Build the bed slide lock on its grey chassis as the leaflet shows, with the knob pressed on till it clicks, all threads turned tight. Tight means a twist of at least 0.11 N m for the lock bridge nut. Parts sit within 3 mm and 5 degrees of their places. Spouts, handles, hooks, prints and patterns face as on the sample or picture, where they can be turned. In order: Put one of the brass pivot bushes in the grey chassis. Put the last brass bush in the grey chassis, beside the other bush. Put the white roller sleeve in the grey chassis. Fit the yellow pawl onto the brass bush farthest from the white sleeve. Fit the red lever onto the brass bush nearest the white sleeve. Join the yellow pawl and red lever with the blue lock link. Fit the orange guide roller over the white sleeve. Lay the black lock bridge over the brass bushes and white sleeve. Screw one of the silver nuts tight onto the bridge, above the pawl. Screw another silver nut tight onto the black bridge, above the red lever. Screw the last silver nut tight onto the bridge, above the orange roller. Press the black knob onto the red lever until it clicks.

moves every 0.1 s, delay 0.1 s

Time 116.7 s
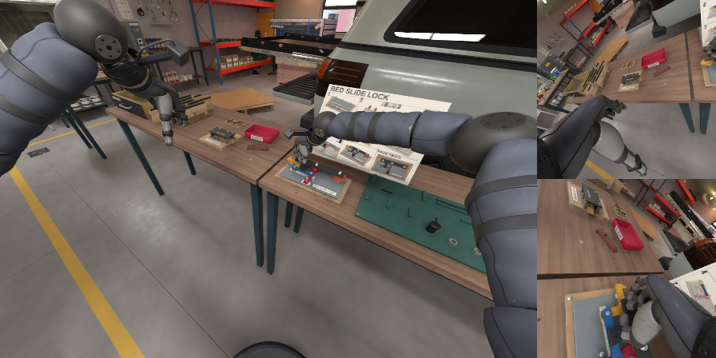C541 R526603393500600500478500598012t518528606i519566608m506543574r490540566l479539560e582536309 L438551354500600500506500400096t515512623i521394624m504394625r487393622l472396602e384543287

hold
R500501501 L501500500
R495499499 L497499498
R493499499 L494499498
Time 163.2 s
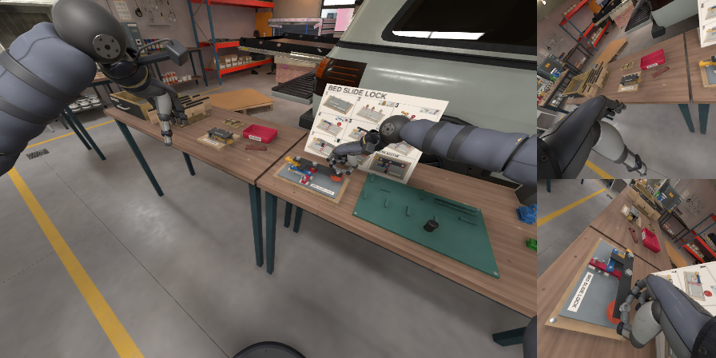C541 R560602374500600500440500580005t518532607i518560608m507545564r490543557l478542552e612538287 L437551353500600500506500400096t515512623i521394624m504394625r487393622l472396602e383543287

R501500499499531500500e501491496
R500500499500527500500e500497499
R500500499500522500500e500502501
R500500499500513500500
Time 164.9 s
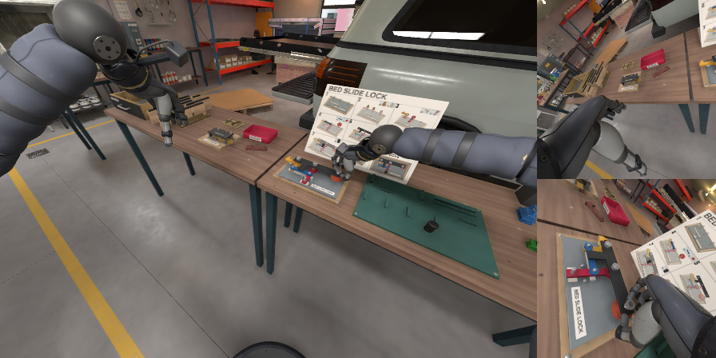C541 R561603371500600500480500598014t518527606i518569608m507545564r490543557l478542552e615538284 L437551353500600500506500400096t515512623i521394624m504394625r487393622l472396602e383543286

R504499511i500496499
R496499525
R491500518i500499500m500499503r500499502l500499502
R491501501m500500506l500500503
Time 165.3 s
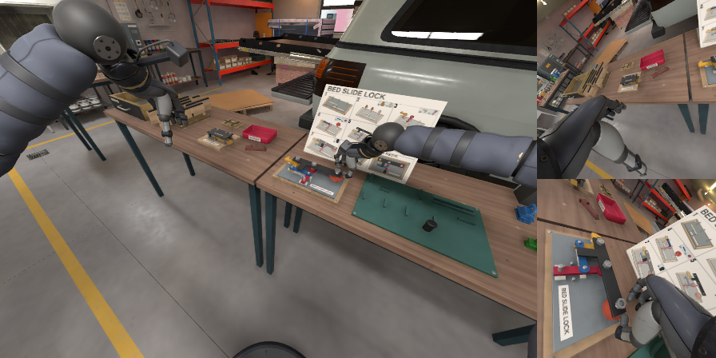C541 R562603377500600500480500598014t517526606i518566608m507545564r490543557l478542552e611539288 L437551353500600500506500400096t515512623i521394624m504394625r487393622l472396602e383543287

R489499494i500501500m500500506r500497503
R486498495t503501500m500500504r500498503l500500502
R484499501e492494506
R486499503t503502499
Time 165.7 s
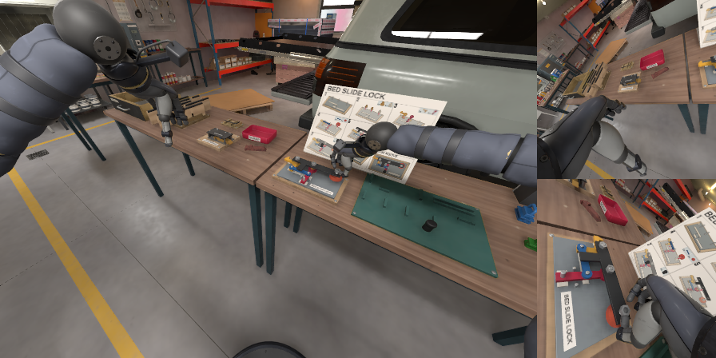C541 R558603376499600500480500598014t517526607i518566608m507544570r490540560l478541555e610537290 L437551353500600500506500400096t515512623i521394624m504394625r487393622l472396602e382544287

R495499490r500501501
R505500475r500501501l501499501
R509500481t499500500m500500501r500500502l500500501
R509499497m500500502r500500502l500500502
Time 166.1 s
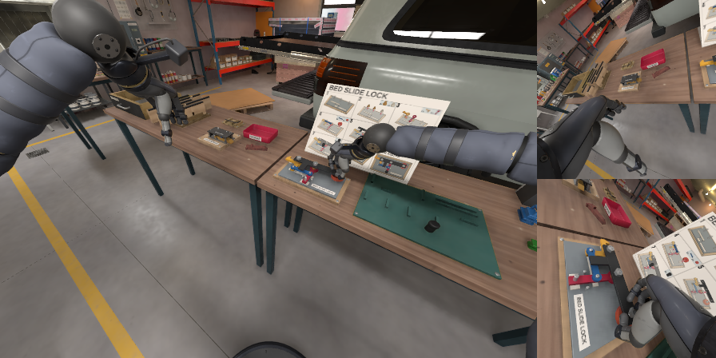C541 R557603370499600500480500598012t519528606i518567608m507544571r490540562l478541556e614537285 L437551353500600500506500400096t515512623i521394624m504394625r487393622l472396602e383543286

R510500506r500500502l500500502
R515501506m500500502r500500502
R516501499 L502500500
R514500497i500497499r500500501l501499500
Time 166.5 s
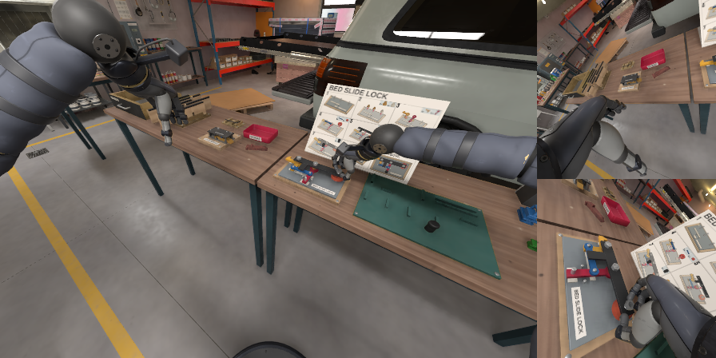C541 R562603371500600500480500598014t518527606i518569608m507544573r490540564l478540558e615538283 L437551353500600500506500400096t515512623i521394624m504394625r487393622l472396602e383543286

R504499510l501499500
R494500525e483496519 L498500499
R490501519l500499501
R491501502i500501500r500500501
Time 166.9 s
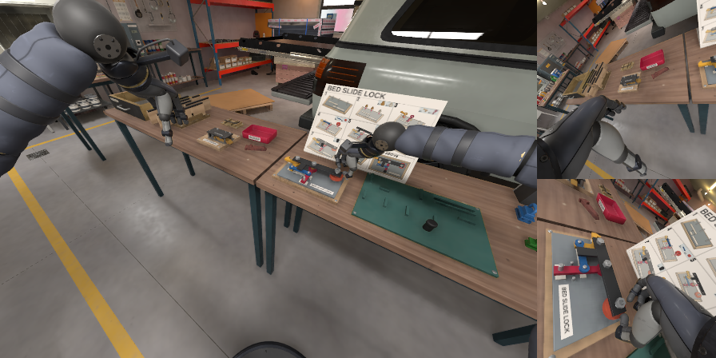C541 R562603376499600500480500598012t518527606i518566607m507544573r490540565l479540558e612538287 L437551353500600500506500400096t515512623i521394624m504394625r487393622l472396602e383543287

R489499494
R486499495
R484499501t503501499
R485499503t503502499
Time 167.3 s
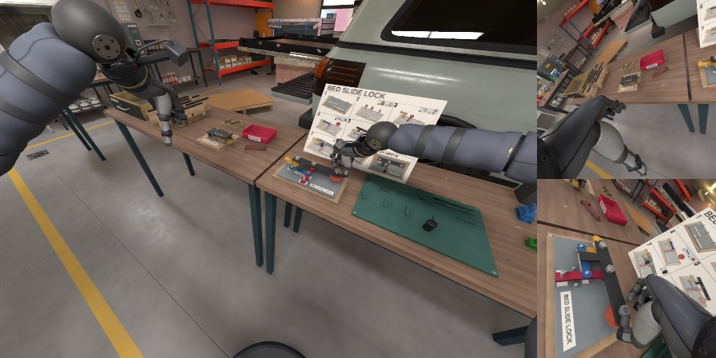C541 R559603376499600500480500598014t515526607i518567607m507544573r490540566l478539559e610537289 L437551353500600500506500400096t515512623i521394624m504394625r487393622l472396602e382543287

R494499490
R504500475
R509500481m500500501
R509499498t499499500
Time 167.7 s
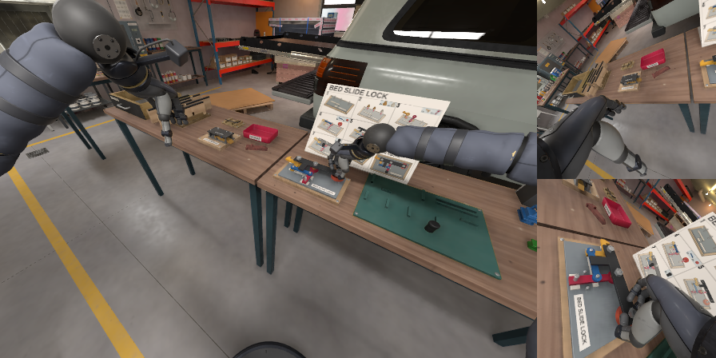C541 R557603370500600500480500598012t518528606i518567607m507544573r490540566l478539559e614537285 L437551353500600500506500400096t515512623i521394624m504394625r487393622l472396602e383543286

R511500506 L500500501
R516501506i499499500e503499496
R518501499
R514500497
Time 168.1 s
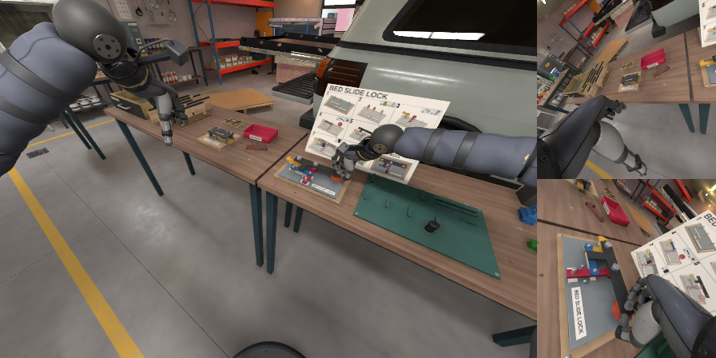C541 R562603371500600500480500598014t518527606i517569608m507544574r490540566l478539559e615537283 L438551353500600500506500400096t515512623i521394624m504394625r487393622l472396602e384543286

R504500510i500497499
R494499525i500497499 L498500499
R490500519i500499500
R491500502
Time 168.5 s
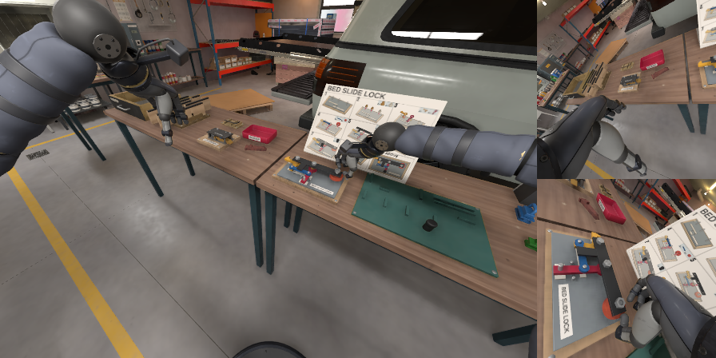C541 R562603377500600500480500598013t517527606i517566607m507544574r490540566l478539559e611537288 L437551353500600500506500400096t515512623i521394624m504394625r487393622l472396602e383543287

R489500493i500501500
R485499494
R484499500t504501500
R485499502
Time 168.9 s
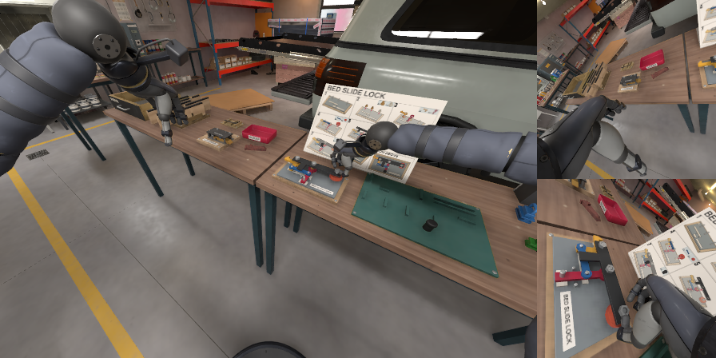C541 R559603376499600500480500598014t515526607i517566607m507544574r490540566l478539559e610537289 L437551353500600500506500400096t515512623i521394624m504394625r487393622l472396602e382543287

R495500490e503494495
R504500475
R509499481t499500500
R509499497 L501499498
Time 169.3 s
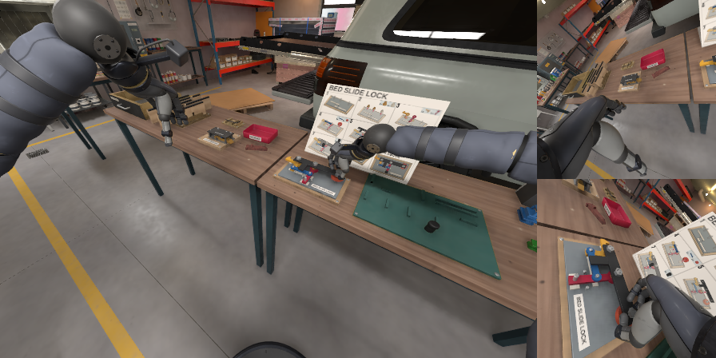C541 R557603371500600500480500598012t519528606i517567607m507544574r490540566l478539559e612536286 L437551353500600500506500400096t515512623i521394624m504394625r487393622l472396602e383543286

R510500507
R516501506i499499500
R519501500l500500501
R515501497 L504498498
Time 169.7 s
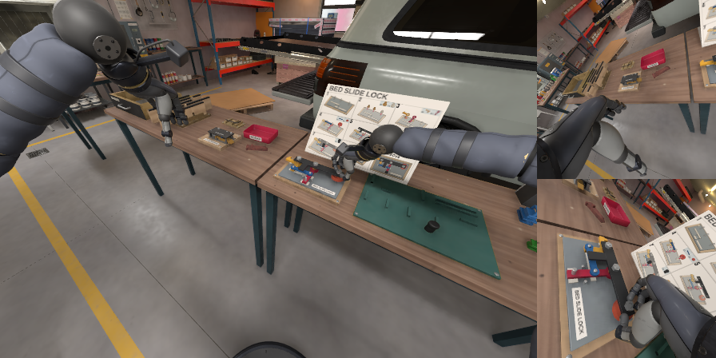C541 R562603371500600500480500598014t518527606i517569608m507544574r490540566l478539559e615537283 L437552353500600500506500400096t515512623i521394624m504394625r487393622l472396602e383543286

R504500510i500497499
R494499525i500497499 L498500500
R490500519i500499500
R491500502
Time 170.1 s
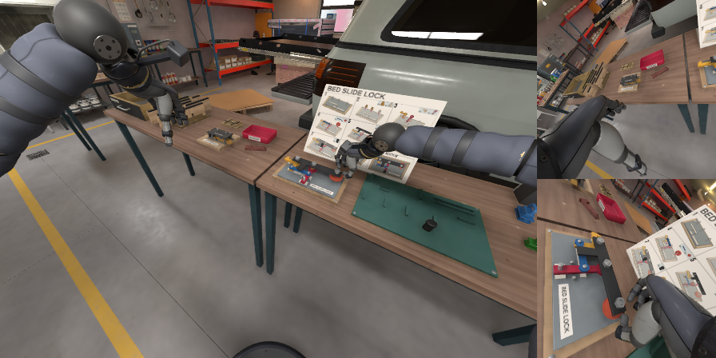C541 R562603376499600500480500598013t518527606i517566608m507544574r490540566l478539560e612538287 L437551353500600500506500400096t515512623i521394624m504394625r487393622l472396602e383543287

R489500493i500501500
R486499495e495493503
R484499501t503501499e491495508
R485499503t503502499e492496507 L497501501
